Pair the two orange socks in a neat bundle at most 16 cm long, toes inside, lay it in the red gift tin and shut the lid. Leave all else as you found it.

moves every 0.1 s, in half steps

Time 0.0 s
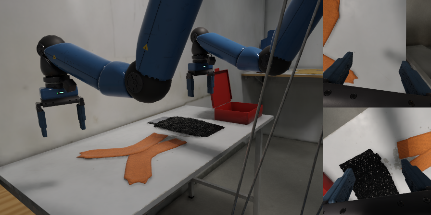C512 R539546510500600500414500448094e588510452 L427553424500600500414500448094e493513383

hold
B502500501
B506499502
B512499505
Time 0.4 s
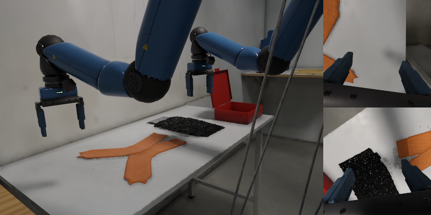C512 R537545511500600500415500448094e587510453 L426553425500600500415500448094e492513384

B518498507
B523498509
B527497511
B530497512
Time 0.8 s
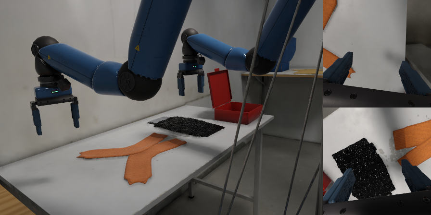C512 R528546520500600500416500445094e581510462 L420553430500600500416500445094e488513390

L500500500 B532497513
B533497513
B532497513
B530497512
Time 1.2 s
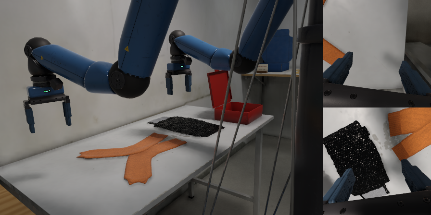C512 R516546531500600500419500442094e571510475 L411553437500600500419500442094e481513399

B527497511
B523498509
B518498507
B512499505
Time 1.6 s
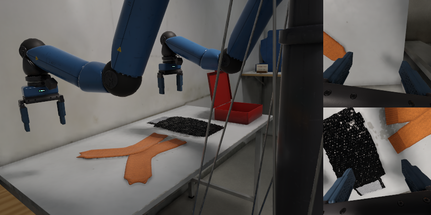C512 R508546538500600500420500440094e564510484 L405553441500600500420500440094e475513406

B506499503
hold
hold
hold
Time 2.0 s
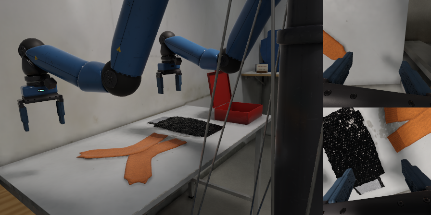C512 R507546538500600500420500440094e562510485 L405553441500600500420500440094e475513407

hold
hold
R496504498502498501492 L501502507502490501491
R496506495503498504484 L504504514504476502481
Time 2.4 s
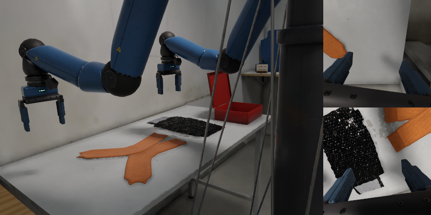C512 R506546538499600501421500439094e563510485 L405553442500600501424500435094e475513407

R493510492505496507500 L509508525507460504500
R490516490507492508476 L511512535508444506472
R486520488507492508500 L513516543511432506500
R482522488507492508482 L515520549512422504482
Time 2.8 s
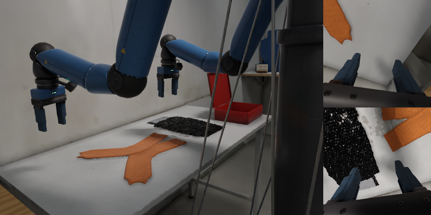C512 R504550536493600505424498435064e565512482 L408557451494600506461503408059e478515408

R481524485507490508500 L514520550511418501500
R482524486503490506486 L514518550510418498492
R482528486501488503500 L515520549507418495500
R482532488501488498493 L514526546506418492500
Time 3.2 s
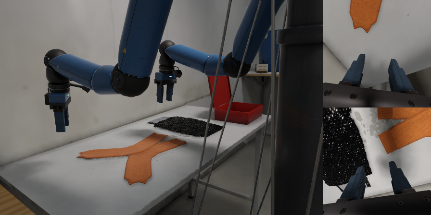C512 R500556533490599507430498428042e566514479 L411561462492599507523509403048e480514411

R485540490497486496500 L511532542504418488500
R487546491496486495497 L512536538500418487500
R488550489495484493500 L509538534499418488500
R488552489495482493500 L510542532498420490503
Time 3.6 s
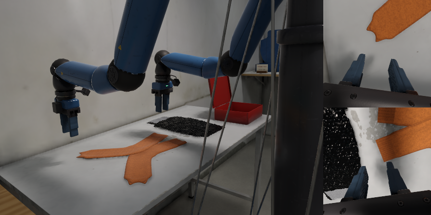C512 R496567530494600502439498421039e564513479 L413570470497600504577504436048e477512416

R489552492494484494500 L510544532497418489500
R489552492494484494500 L510542532498420492500
R490548493496484495500 L509538530497426494500
R493542492496488498500 L507532526497436496496
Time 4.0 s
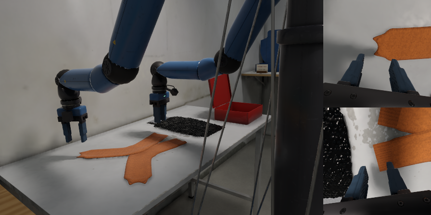C512 R494579529498600498449497414039e559510482 L415580477503600500599497490051e472507423

R494530494498492499500 L504522518499454497500
R496518495498494499500 L503514511499470497500
L504506505500486500500
L502500501
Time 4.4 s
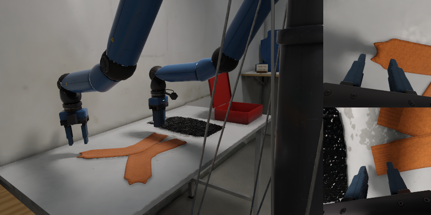C512 R493582528499600497452496412039e557509483 L416582479504600500600496509046e471505426

L500498500500500500500
R500500500
L500500500
hold
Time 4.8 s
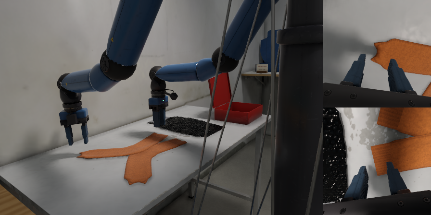C512 R493583528499600497452496412039e557509483 L416582480504600500600496509046e470505426

hold
hold
R500518500 L501518498
R500538500502498501500 L504538497
R502548501 L504548497
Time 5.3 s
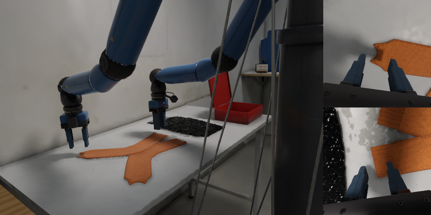C512 R493587528498600497452497412039e556508483 L416587479504600500600496509046e470505427

R502546501 L500546500
R501534498 L500534500
R499520497499500502461 L503520499500500500460
R497508494 L507508499500500500460
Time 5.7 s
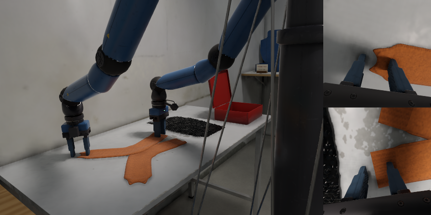C512 R493594528498600497453496412039e554507485 L416594479504600500600496509046e467502429

R495506488496500503500 L513504500501500498460
R493506483494500503500 L520504501501500494500
R492506480492500502500 L523504503499500493500
R493506483 L521506502499500493500
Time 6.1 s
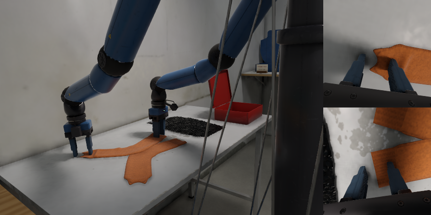C512 R492594526496600494453493412040e554507485 L420594480506600500599494509047e468503429

L516506499
hold
L508506498500500496460
L505506498500500496490
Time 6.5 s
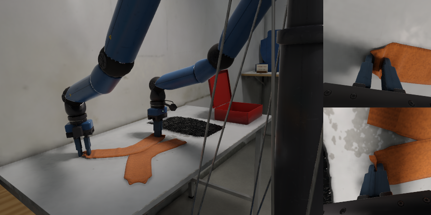C512 R491594524496600493453492412004e554506485 L421594480507600501599493509022e469503429

L504506497499500497493
L501506498500500500495
hold
hold
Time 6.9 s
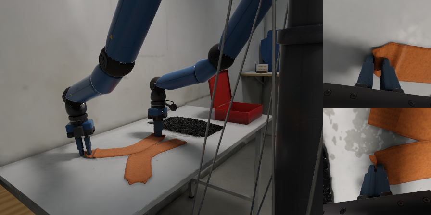C512 R491594524495600493453491412004e554507485 L422594480508600501599492509018e469503428

hold
hold
hold
R505492496503492499500 L503492495501504503500
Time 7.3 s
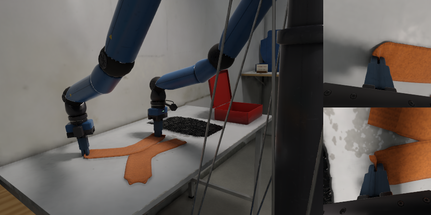C512 R491594524495600493453491412004e554507485 L422594480508600501599492509003e469503429

R506474494506484501500 L506474489502508508500
R502452492512476502500 L511452483502514513500
R504434488515468501500 L516434479503520515500
R505428487517458502500 L520426475505526516500
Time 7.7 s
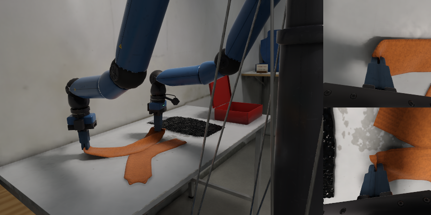C512 R492584523495600500470499405004e560512478 L423585477500600503600500498003e479512419

R501426489517446502500 L520424470505532516500
R498432492517434502500 L521432468503538515500
R495442493515428501500 L523442469501544514500
R494452494516424500500 L523450469501546514500
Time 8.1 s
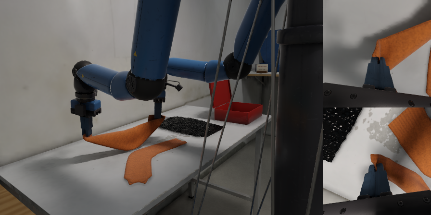C512 R491569521490599509517511402004e565515473 L428570470489599508595513470003e490518408

R492458494514422499500 L524456467501548512500
R492466494513422498500 L526464464497548510500
R492476494514422496500 L527474462495546509500
R492484494514422491500 L528484460495546509500
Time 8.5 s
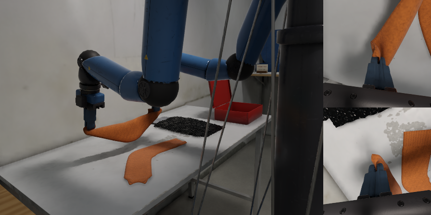C512 R490562519485598513570520431004e567516472 L434562462485598512577519439003e498520400

R490490493514422491500 L528490460494548506500
R490492493514422491500 L529494459493546505500
R490496493514422491500 L529496459492546507500
R490498493512422490500 L531498455492546507500
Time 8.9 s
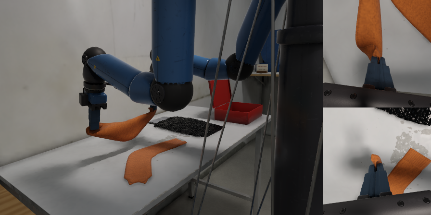C512 R487560518484598513597518485004e566515471 L441560453484598513549519415003e506521392

R490500493513422489500 L533500454493546505500
R490502493513424489500 L532504456493546505500
R490502493512428490500 L530504457493542505500
R491502495509442491500 L526502464493534505500
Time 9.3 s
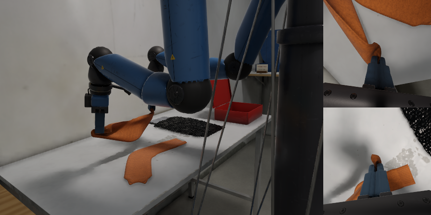C512 R485561516484598513590509543003e565515471 L448561443485598513516516403003e515520384

R495502497506460494500 L518502475495524504500
R498502499504476497500 L509502487497514501500
hold
R500500500
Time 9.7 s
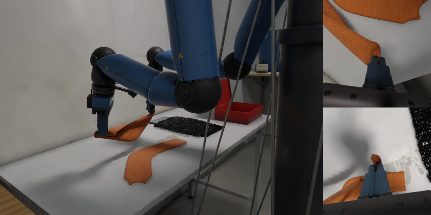C512 R485561515484598513580505560003e564515471 L450561440485598513504514401003e519520381

hold
hold
hold
hold
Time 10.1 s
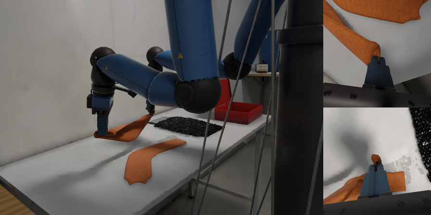C512 R484561515484598513580505560003e564515471 L450561440485598513504514401003e518520381

hold
hold
hold
hold
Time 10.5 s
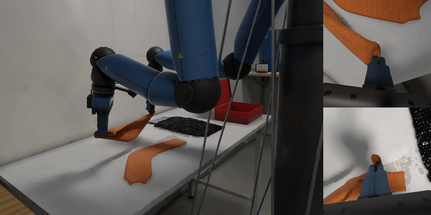C512 R484561515484598513580505560003e564515471 L450561440485598513504514401003e518520381

hold
R506510497499500497500 L506512497498500499500
R515524492497500494500 L514524494495500497500
R528536485495500493500 L527536487494500494500
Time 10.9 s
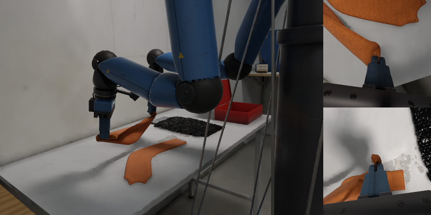C512 R487565514487599511580504560003e564515471 L452565439486599511504511401003e519520381

R540542480493500492500 L540544480495500493500
R551546477493500492500 L549546476495500493500
R557546474493500492500 L554544475493500492500
R555546473493500492500 L555546473493500492500
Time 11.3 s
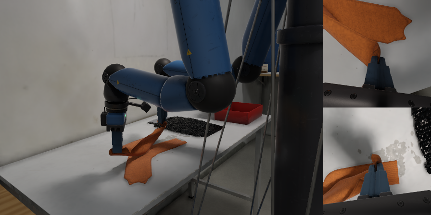C512 R497574510493600506581502559003e571517468 L462574435492599506505507400003e524518375

R552546475493498492500 L553548474493500492500
R548548478493498492500 L549548476493500492500
R544548481495500493500 L543546480495500493500
R536544483497500494500 L534544482496500495500
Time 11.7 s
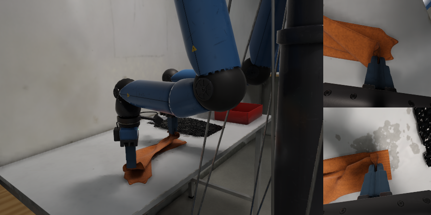C512 R508586504499600501580500560003e578519465 L474586429498600501505501400003e527516369

R527538487497500496500 L525538486497500496500
R515528492 L515528492
R506516497500500500540 L506518497498500499540
R508508502500500500540 L504508493498500499540
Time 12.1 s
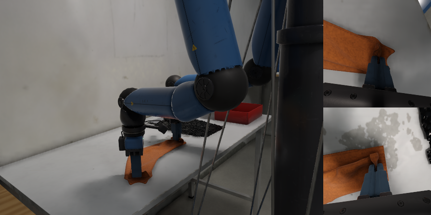C512 R511591503500600500580500559003e580520464 L477591427499600500505500400003e527516367

R511502508500500500540 L502500488500500500540
R514496512500500500540 L501498480500500500540
R517496511500500500536 L500496479500500500540
R514498508 L501496485500500500531
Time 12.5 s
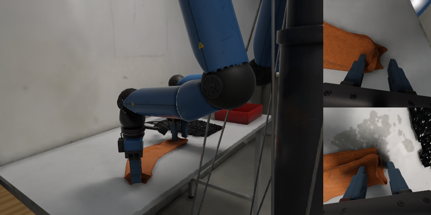C512 R515591505500600500580500559042e582520463 L477591424500600500505500400045e530515366

R508496506 L500498491
R503486504496500503500 L499488497504500500500
R504476505494500508500 L499478502509500500500
R522466518492500511500 L499476506511500501500
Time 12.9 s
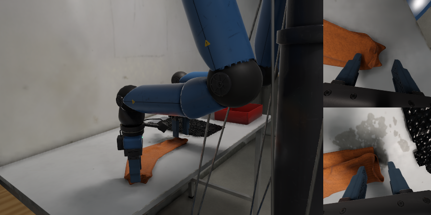C512 R516587506496600497580505560043e583520463 L477588423500600504505504400062e533514366

R539462530491500513500 L500482509
R540468531493500510500 L501490507504500500500
R532478526494500506500
R518490514 L500500500500500500500
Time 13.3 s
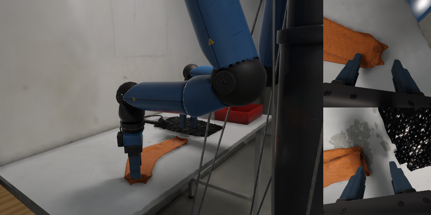C512 R524581513489599491580514559049e588521462 L477586424499600507505507400062e534513365

hold
R500500500
hold
L500502500
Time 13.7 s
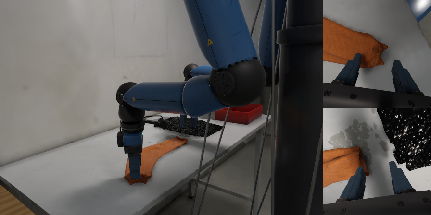C512 R525581513489599491580514559049e588521461 L477586424499600507505507400062e534513365

L504514502
L507526504
L507532504
L504530502
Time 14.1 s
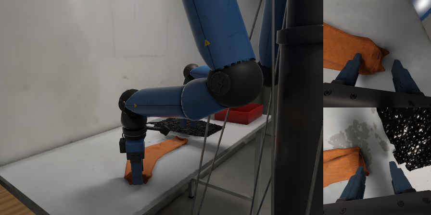C512 R525581513489599492580514559049e588521462 L478592425499600507505507400062e533514365

L502524501
L502516501501502498460
L502508505503502499460
L500508513504500500460
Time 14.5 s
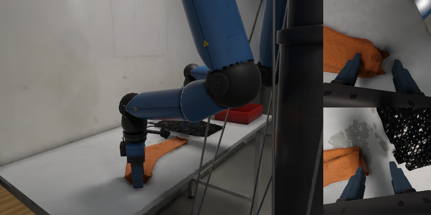C512 R525581512489599492580514559049e588521462 L478594425499600506504506400058e532514366

L499508522507500499500
R499500502 L498508529509498500460
L498506529509500500465
L500506525509500500500
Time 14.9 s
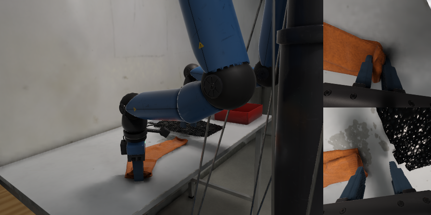C512 R525581513489599492580514559049e588521461 L478594430499599512504512401015e530515366

L500508516
L500508504
hold
hold
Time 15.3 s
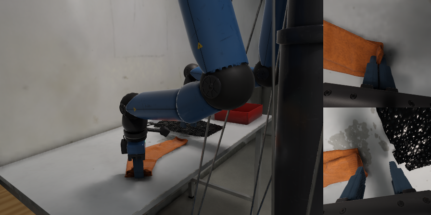C512 R525581513489599492580514559049e588521462 L478594432499599514505514401006e529515366

L500492509499504502500
L499472522495510504500
L495444540494516508500
L494424554493520510500
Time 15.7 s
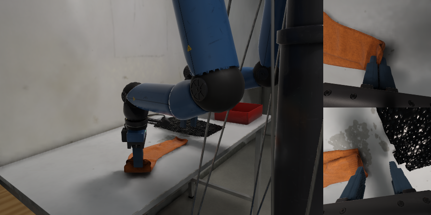C512 R525581513489599492580514559049e588521462 L477585438495599511495510401006e525516366

L496422563491524509500
L497430573494526508500
L499446588496528507500
L500464598498530508500
